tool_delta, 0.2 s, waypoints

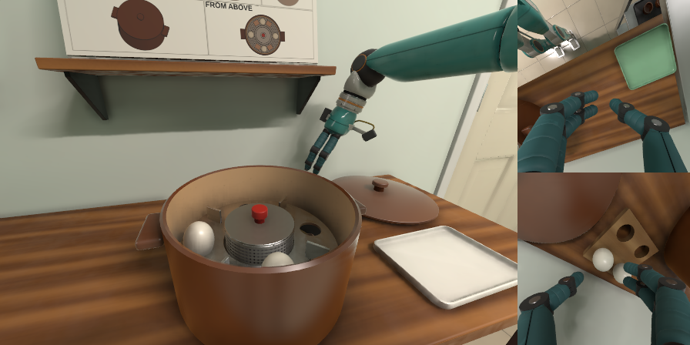R 152 178 502, -34 94 10, -52 -10 -85, 56, tips 0 -37 145, 12 36 147, -12 36 147. L -381 68 101, 1 100 1, -97 1 24, 16, tips 0 17 146, 12 -16 147, -12 -16 146. Base. Head -14 22. Camera 276, 0 37 93, 100 0 0

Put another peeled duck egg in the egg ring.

R504500536500500500501t500500500i500500500m500500500 L500499500499500501500t500500500i500501499m500500500 B500500500 E501500
